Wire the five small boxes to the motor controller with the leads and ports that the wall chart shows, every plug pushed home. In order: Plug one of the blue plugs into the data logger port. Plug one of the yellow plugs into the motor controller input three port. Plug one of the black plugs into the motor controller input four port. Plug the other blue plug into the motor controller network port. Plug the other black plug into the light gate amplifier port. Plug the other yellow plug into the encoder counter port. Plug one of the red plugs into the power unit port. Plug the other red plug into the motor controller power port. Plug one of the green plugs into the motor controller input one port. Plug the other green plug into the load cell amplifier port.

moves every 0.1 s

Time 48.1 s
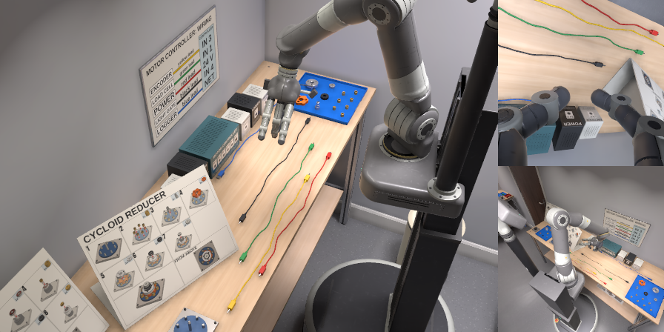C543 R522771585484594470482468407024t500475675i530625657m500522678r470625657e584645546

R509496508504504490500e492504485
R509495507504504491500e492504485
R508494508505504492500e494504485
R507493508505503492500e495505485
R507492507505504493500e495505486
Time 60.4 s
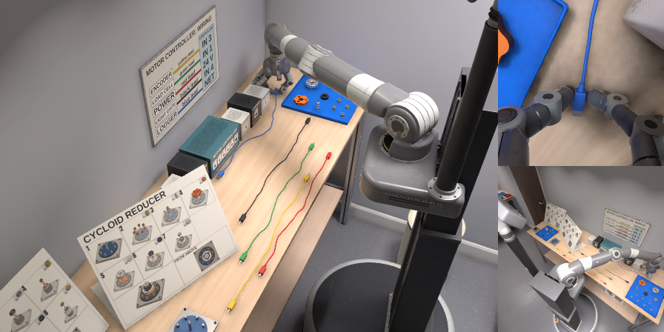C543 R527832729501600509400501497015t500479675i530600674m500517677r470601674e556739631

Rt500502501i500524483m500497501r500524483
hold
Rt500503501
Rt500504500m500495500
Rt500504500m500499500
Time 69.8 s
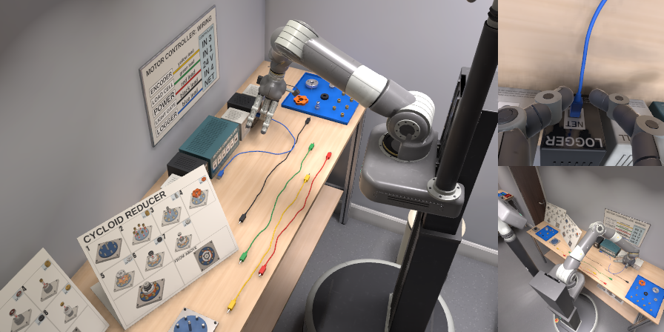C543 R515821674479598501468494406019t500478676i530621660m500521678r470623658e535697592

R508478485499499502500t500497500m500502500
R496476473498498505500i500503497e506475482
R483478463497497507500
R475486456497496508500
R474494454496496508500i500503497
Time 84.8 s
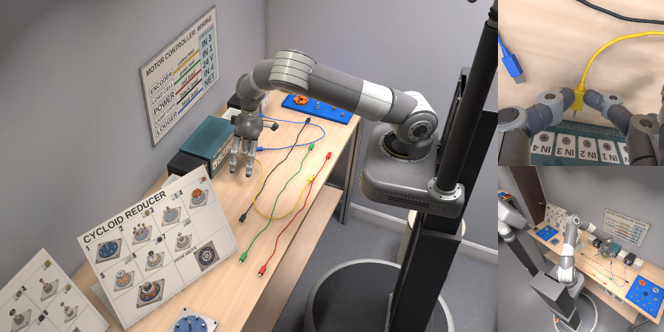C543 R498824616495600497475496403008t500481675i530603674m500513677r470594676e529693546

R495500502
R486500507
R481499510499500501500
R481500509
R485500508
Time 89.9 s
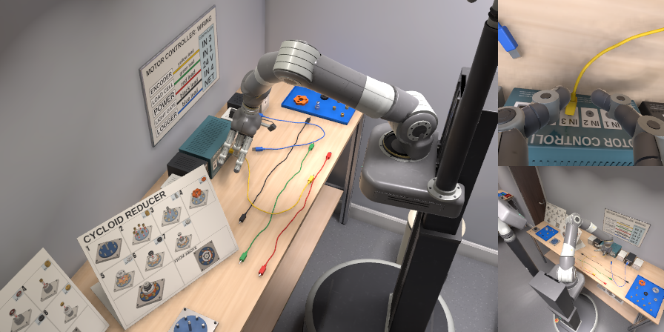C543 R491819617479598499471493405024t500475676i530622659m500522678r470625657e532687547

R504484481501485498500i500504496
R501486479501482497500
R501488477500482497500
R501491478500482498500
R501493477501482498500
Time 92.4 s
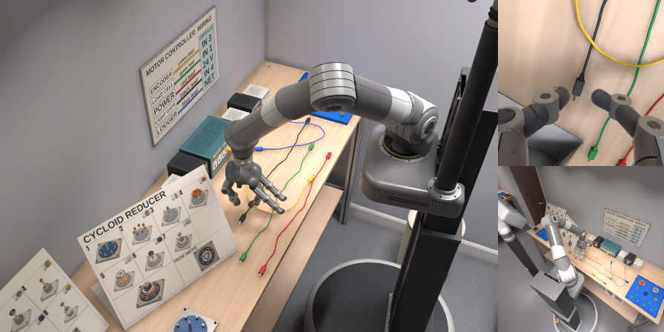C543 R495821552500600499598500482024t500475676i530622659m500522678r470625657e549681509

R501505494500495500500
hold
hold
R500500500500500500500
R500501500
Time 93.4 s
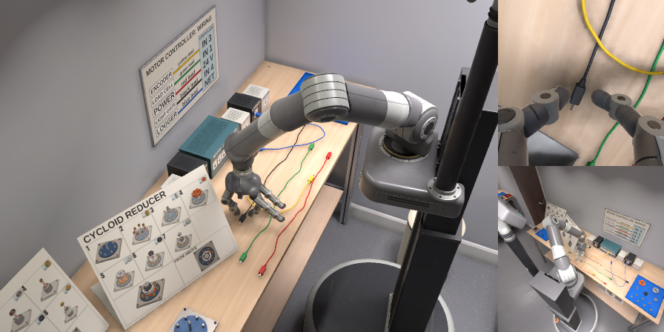C543 R495830551501600500599499486024t500475676i530622659m500522678r470625657e545687508

R500512500
R500507500
Rt500499500
Rt500504500i500503497m500495500
hold
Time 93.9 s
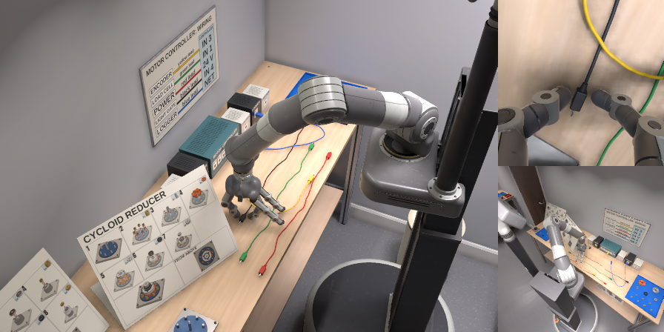C543 R495832551500600500599500486023t500476676i530622660m500522678r470625657e544689508

hold
Rt500505500m500495500
Rm500495500
R503504500500500499500t500505500m500495500
Rt500505500m500495500
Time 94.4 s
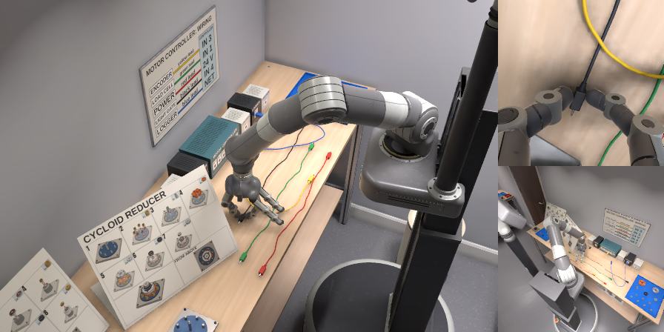C543 R495832551499600500599501486013t500479676i530621660m500516678r470625657e544688508

Rt500504499i500503497m500495498
Rt500511495i500500499m500485493r500496503
Rt500517492i500496503m500476488r500492506
Rt500519492i500494505m500475488r500493506
Ri500494504r500492506
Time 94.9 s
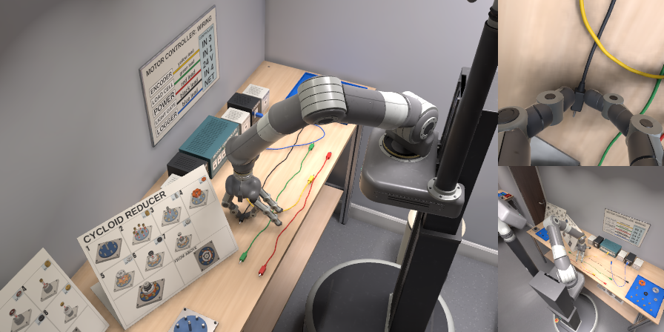C543 R495833551499600500599501486008t500481675i530614666m500513677r470618662e544688508

R502503499t500517493i500496503r500492506
Ri500496502r500492506
Ri500495503r500492505
R502496501500501499500r500492505
R502485503499503498500i500494504m500475488r500492505
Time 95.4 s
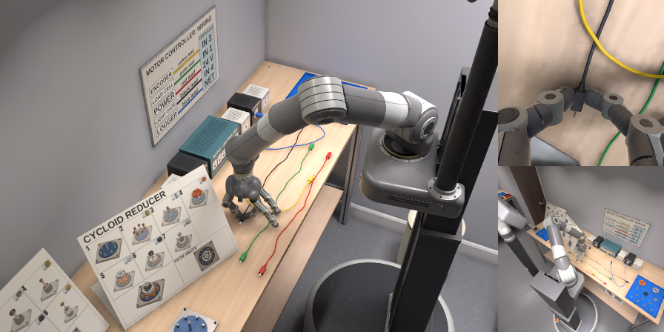C543 R495832551499600500599501485008t500481675i530607670m500513677r470607670e544688508

R502477509499507498500i500494503r500492504
R503479517498512497500
R504484522498516496500
R504488525498518496500i500496502r500496502
R504491524497518497500
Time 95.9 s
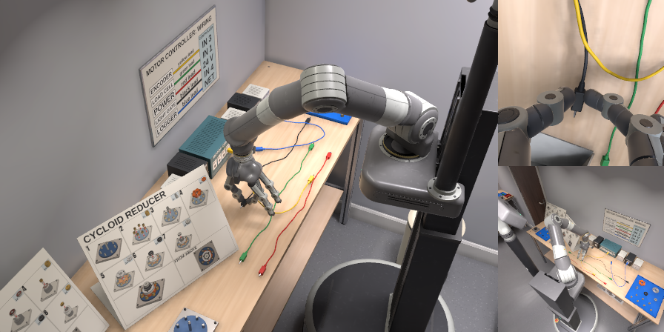C543 R497822560504600496592495462008t500481675i530600674m500513677r470598675e544683514

R504493525497517497500i500495502r500496502
R505496527497517497500
R505498527497518497500
R506499528496518497500
R506500528496517498500
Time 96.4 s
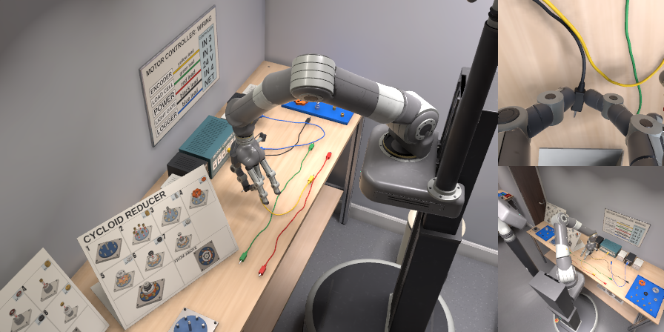C543 R500820574507599488574487434008t500481675i530595676m500513677r470595677e539683526

R505501528496517498500
R505500527496517498500
R506500527497517498500
R506500528497518499500
R506500528496518499500e493504526
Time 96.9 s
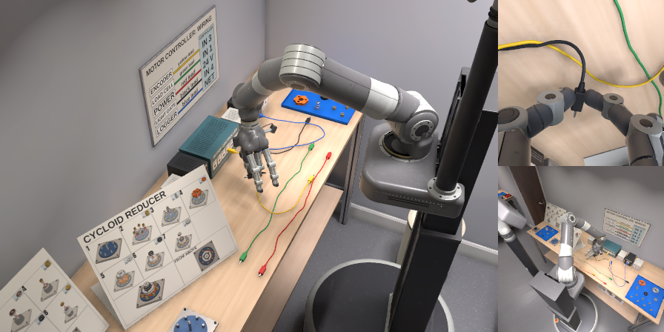C543 R503820588505598480550480416008t500481675i530595676m500513677r470594677e534685540

R506500528496517500500e494505527
R506500528496517500500e495503528
R506500527496518500500
R506501527496518500500
R506503527496517500500
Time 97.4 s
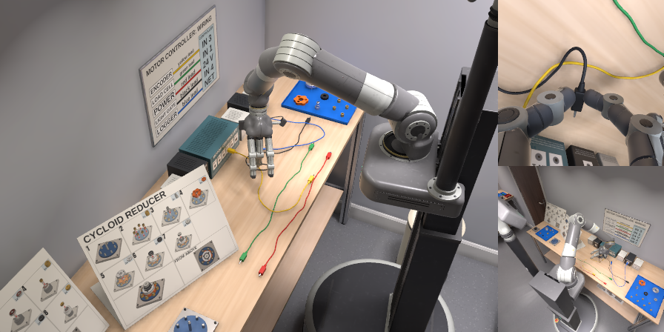C543 R506820604497596471516472405008t500481675i530595676m500513677r470594677e532687556

R506504527496517501500
R506505526496517501500
R503505526496517501500
R497506528496517502500
R490505525497513501500
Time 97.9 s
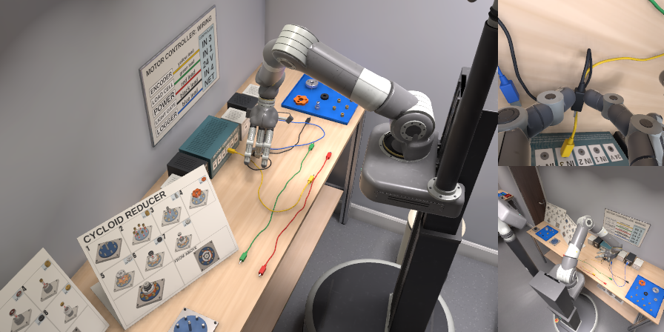C543 R508823619484593467485465408008t500481675i530595676m500513677r470594677e532690572

R483503519499507501500
R484501511
R492500503
hold
hold
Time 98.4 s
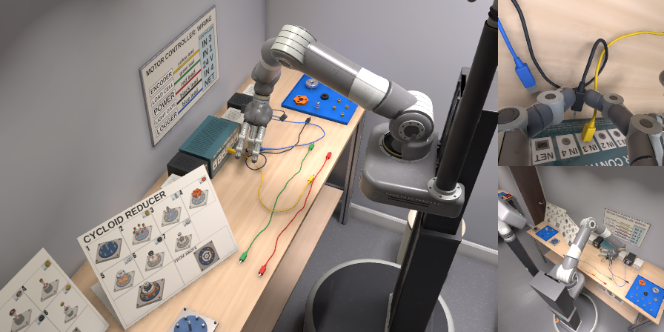C543 R502824624482593467480463409008t500481675i530595676m500513677r470594677e531693577

R500500500500500500500
hold
hold
hold
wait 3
R491500504
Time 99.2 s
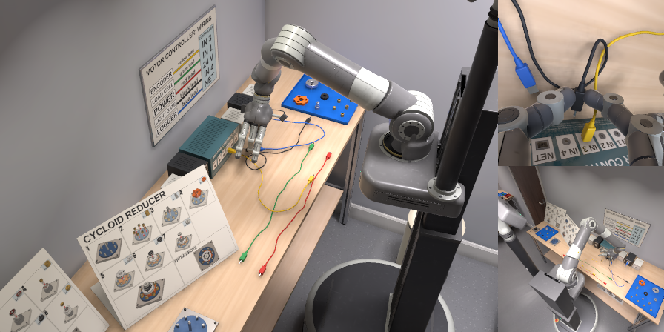C543 R502824624482593467480463409008t500481675i530595676m500513677r470594677e531693577

R482500508500501500500
R480500510500502501500
R483500509
R487499507
R489499505
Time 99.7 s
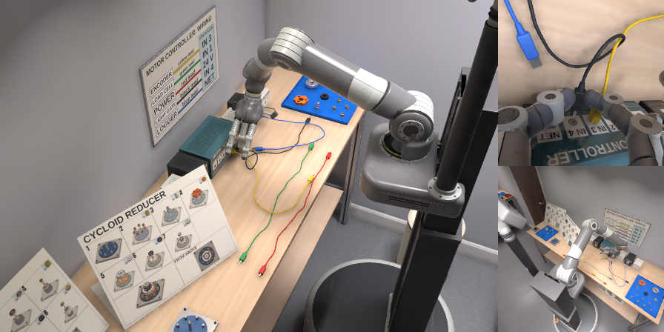C543 R493824629481592467478463410008t500481675i530595676m500513677r470594677e530696580

R492500504e497506499
R494500503e497506499
R494500502e499503501
R493500503
R494500503
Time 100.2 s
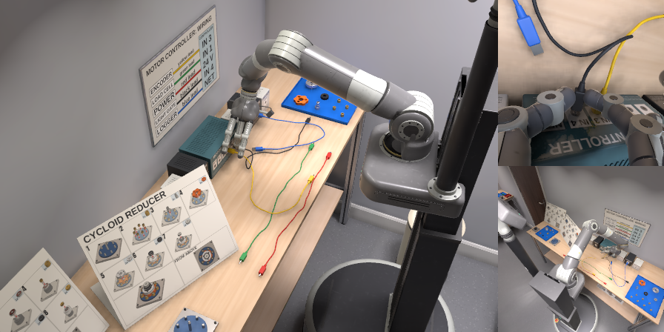C543 R490824630481592467478463410008t500482675i530595676m500513677r470594677e529699580

hold
hold
hold
Rt500508497m500487495
R497500501t500499500m500499500
R498500501t500498500m500501500
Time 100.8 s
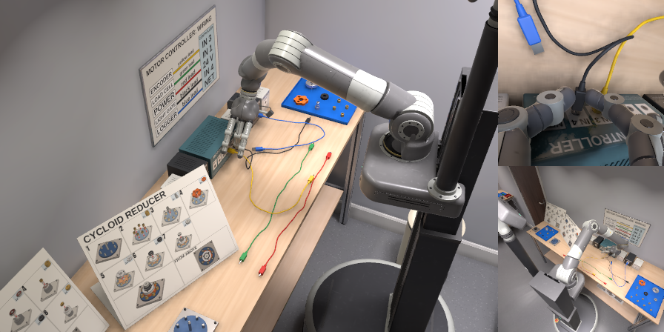C543 R490824631481592467478463410011t500481675i530595676m500515678r470594677e529699580

Rm500501500
hold
R501500500501501500500
R503501497503502501500m500499499
R504501494506504502500
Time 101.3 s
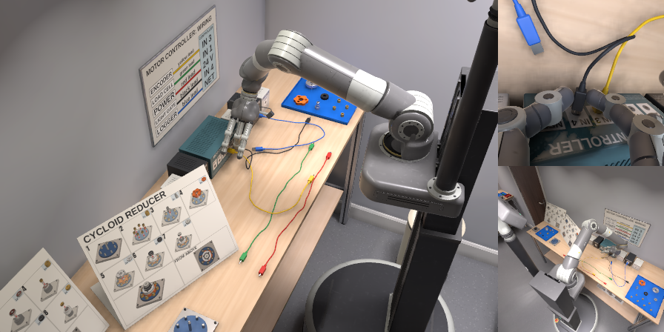C543 R490824630479593471477466409013t500479675i530595676m500516678r470594677e529698579

R505501491510506502500
R506502490512506502500
R505502491510505502500
R504502493507504502500i500529481r500530480
R503502497504503501500t500505499i500525485m500494498r500526484
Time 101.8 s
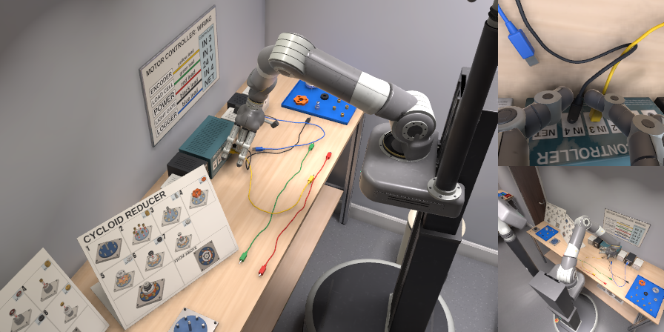C543 R492825627473596488468480407012t500479675i530610668m500514676r470609669e529692565

R501502498502501500500t500509497i500512493m500487495r500513492
R499501500t500515494i500493505m500479490r500493505
Rt500517493i500492506m500479489r500492506
R498500500t500518492i500492505m500477488r500492505
R497500500t500519492i500492505m500476487r500492505
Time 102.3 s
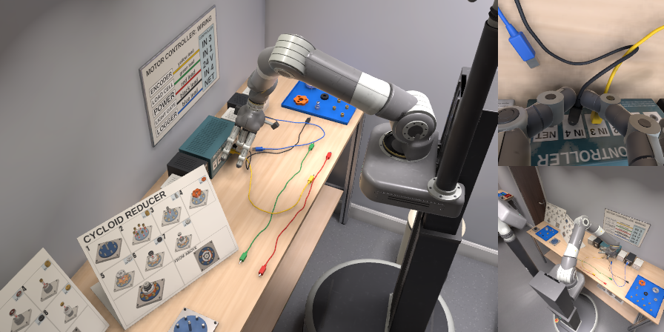C543 R493825627473596490468481407003t500482674i530609669m500508674r470608669e529692563

R494499501i500492505r500492505
R492498502i500492505m500476488r500492505
R490498502r500493503
R488498503
R486498503
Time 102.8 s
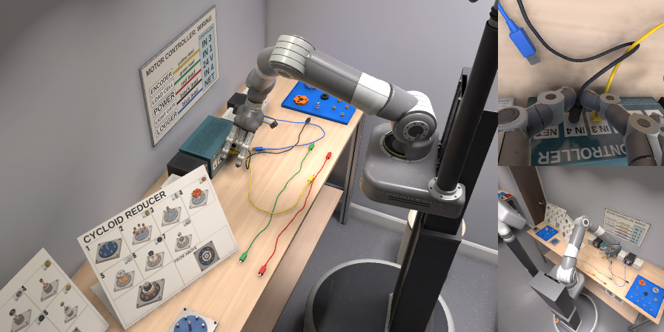C543 R491825628474596490467481407002t500482674i530600675m500508675r470597675e529693564

R486497503r500497501
hold
hold
hold
R493499502
R497501501m500476487
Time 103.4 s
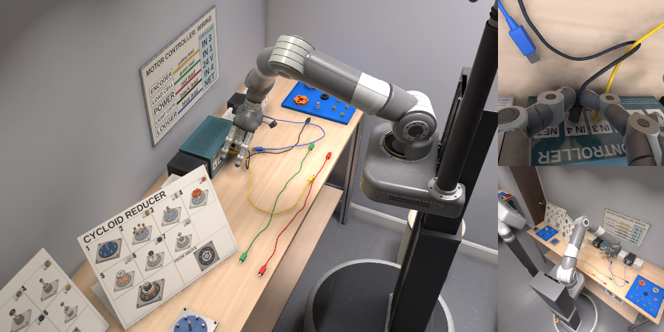C543 R491825628474596489467481407002t500482674i530599675m500508675r470595676e529693564

R497500500t500514495i500507496m500484492r500508497
R497499500t500504499i500514492m500499499r500520489
R498499500t500497502i500522484m500510503r500522487
R499498500t500497501m500511503r500518488
R502493499t500496501m500511503r500513490
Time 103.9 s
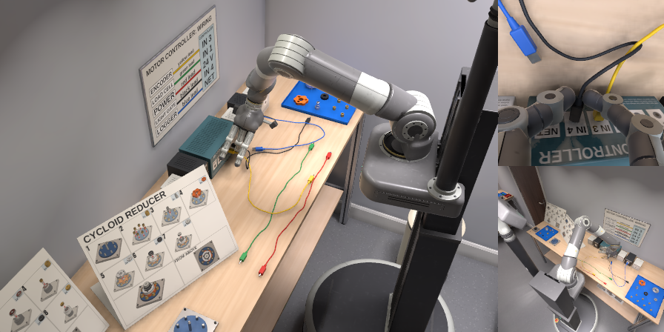C543 R491825628473596490468481407010t500480676i530618662m500513676r470617663e529692564

R506488498t500495501i500507495m500513503
R511485497500498500500t500494500m500512501r500504496
R515485497501496499500t500496500m500504500
R515491501502492496500t500499499m500499499
R512497506502487494500r500504496
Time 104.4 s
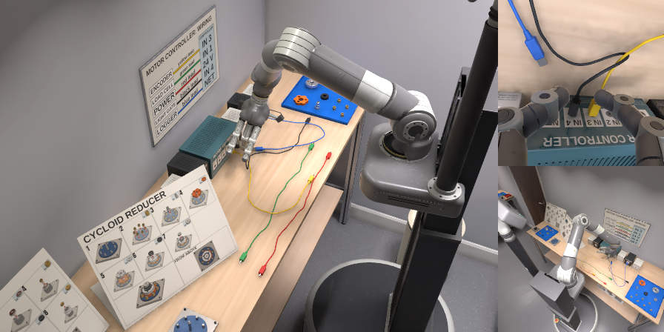C543 R498818627476596490474483405027t500475676i530625657m500525678r470621660e532687562

R511501509503485494500t500501500m500497500
R511501510503485494500r500505496
R511500508504484494500m500499500r500505496
R511501508504484494500r500503497e495509493
R510502507505485495500e495509492
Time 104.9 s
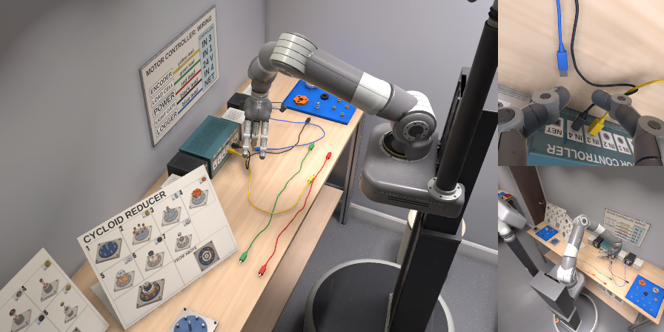C543 R504819632490599491502491400024t500475676i530625657m500522678r470625657e530691562

R511503507505485496500e495508492
R511504507505485496500e495508493
R510506507505486496500
R508506506505488496500
R506504504504491497500
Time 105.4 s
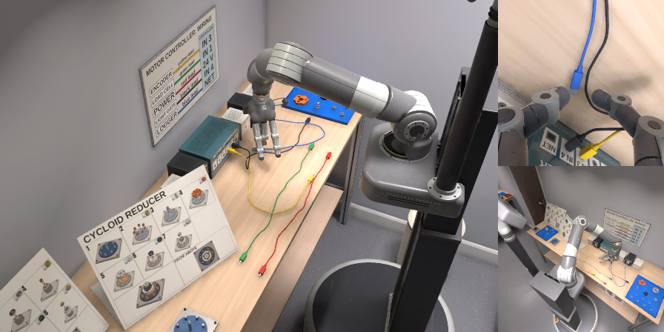C543 R509821635498600497527498404024t500475676i530625657m500522678r470622659e527695558

R503501502r500504496
hold
hold
hold
R500509499500499500500
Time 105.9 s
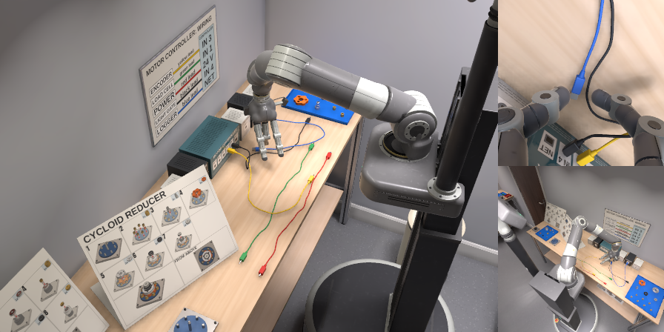C543 R510822636500600500532500405024t500475676i530625657m500522678r470622659e527696557

R499518499500497500500
R499521500
R499518500500498500500
R500516500
R500512500
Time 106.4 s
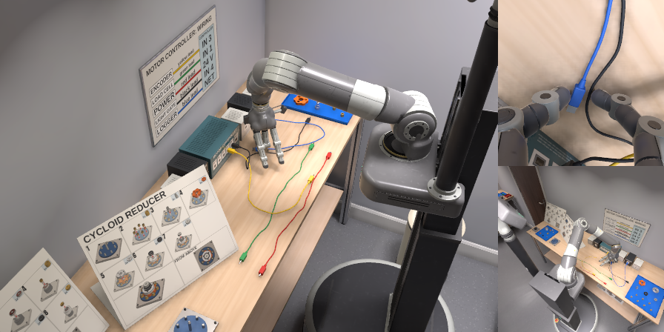C543 R510832636501600500536500407024t500475676i530625657m500522678r470622659e524702560

R500507500
Rt500503500m500496500r500502498
R501504499t500504500m500495500
hold
Rt500504500m500495500
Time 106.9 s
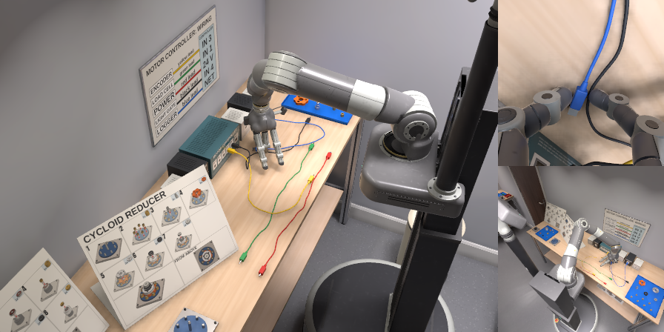C543 R510832637500600500536500407018t500477676i530625657m500519678r470621660e524702560

R501504498t500504500m500495500
Rt500505500m500495500
Rm500495500
Rt500501500m500499500
Rt500508498i500497503m500489496r500502498
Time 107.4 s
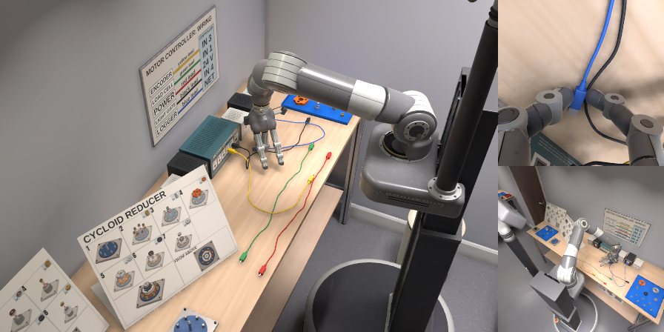C543 R510832637500600501536501407013t500479676i530625657m500515678r470621660e524702560

Rt500515494i500493506m500479490r500498501
Rt500520492i500493506m500472486r500495504
Rt500519492i500492506r500493505
Ri500492506r500495504
Ri500492506r500497502
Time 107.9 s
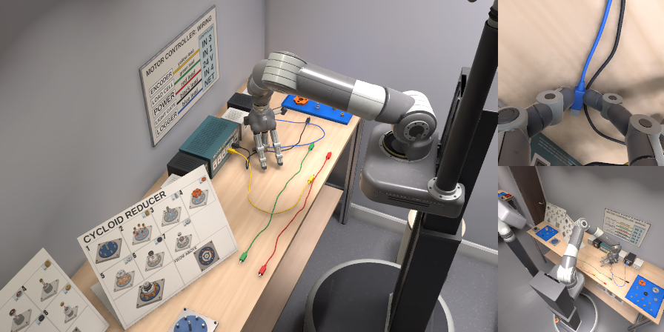C543 R510832637500600501536501407008t500481675i530615665m500512677r470609669e524702560

Ri500492505r500499500
R501502498i500492505
R501492497499502500500i500492505r500501499
R501482497499505500500i500492505
R501477496499509501500i500493504
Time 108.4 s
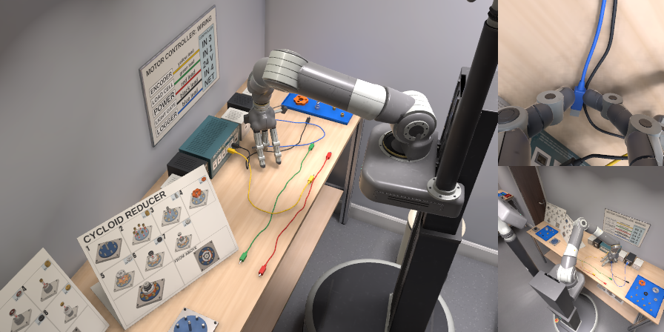C543 R510829636500600500533500405008t500481675i530603673m500512677r470603673e525699559

R502479495499514501500
R502483494499516501500
R502487494499517501500
R502492492499517501500i500498501
R503497490499517501500
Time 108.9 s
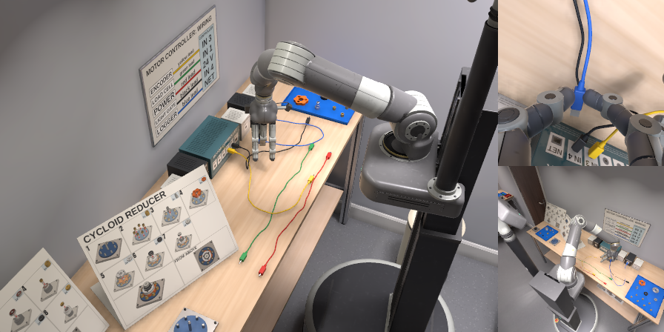C543 R511820632497600499503499400008t500481675i530599675m500512677r470603673e529692555

R503503489499516501500
R501507491499516501500
R495509496499514501500
R489507501500510501500
R484504505500505501500
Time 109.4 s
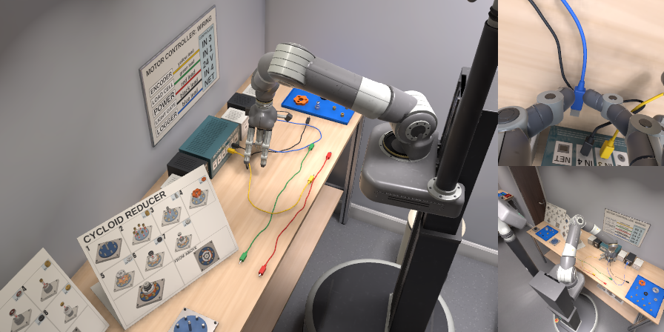C543 R510823629495600499477498403008t500481675i530597676m500512677r470603673e528693553

R483501507
R489500506
R496500502
hold
hold
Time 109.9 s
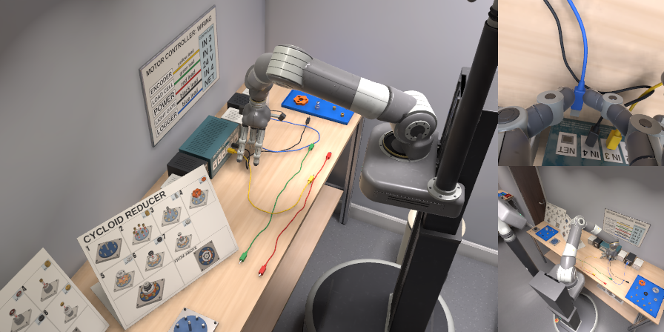C543 R505824631494600499475498403008t500481675i530597676m500512677r470603673e527695555

R490499504
R481499508501501500500e495512502
R479499509
R482500508
R487499507
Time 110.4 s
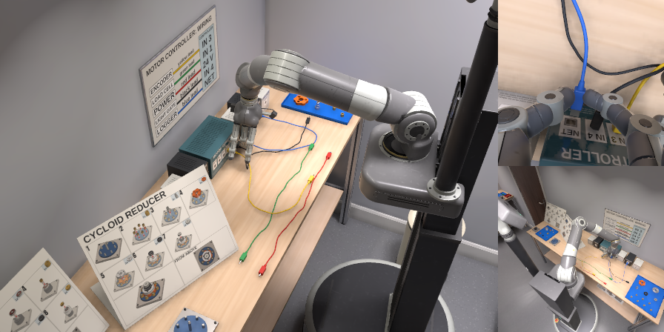C543 R496823635494600500474499403008t500481675i530597676m500512677r470603673e525699557

R491500505
R492500503
R493500502
R493500503
R492500503
